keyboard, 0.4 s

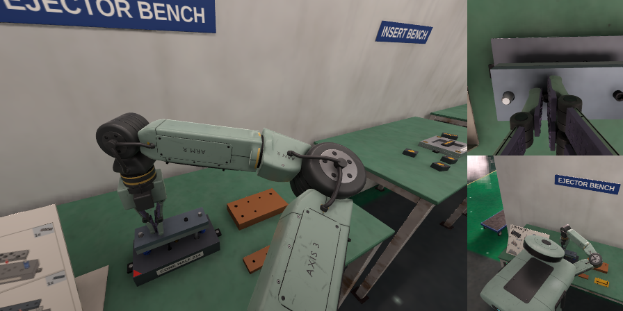R -196 372 300, 0 100 0, 91 0 41, 4. Base. Camera 496, 0 49 87, 100 0 0

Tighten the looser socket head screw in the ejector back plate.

> e17 x4
